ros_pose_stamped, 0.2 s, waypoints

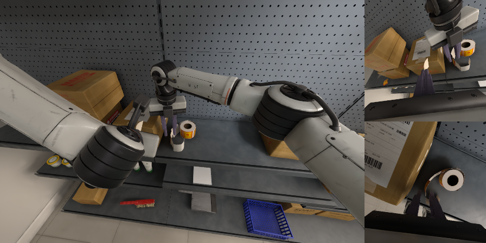R 520 90 984, 3 1 -100, 23 -97 0, 26. L 420 187 1075, 71 33 -62, 11 -93 -36, 0. Base. Head 5 41. Camera 154 7 1371, 75 6 -66, 8 -100 0
right_pose: {position: {x: 0.5201, y: 0.0903, z: 0.9840}, orientation: {x: -0.993, y: -0.118, z: -0.018, w: 0.002}}
right_gripper: {position: 0.0260}
left_pose: {position: {x: 0.4204, y: 0.1870, z: 1.0754}, orientation: {x: -0.899, y: 0.019, z: -0.393, w: 0.190}}
left_gripper: {position: 0.0000}
base: {forward: 0.0000, left: 0.0000, turn_left: 0.000}
head: {pan: 0.080, tilt: 0.719}

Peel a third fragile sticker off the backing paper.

right_pose: {position: {x: 0.5460, y: 0.0924, z: 0.9780}, orientation: {x: -0.998, y: -0.033, z: -0.046, w: 0.002}}
left_pose: {position: {x: 0.4256, y: 0.2476, z: 1.1254}, orientation: {x: -0.893, y: 0.142, z: -0.337, w: 0.262}}
head: {pan: 0.072, tilt: 0.703}
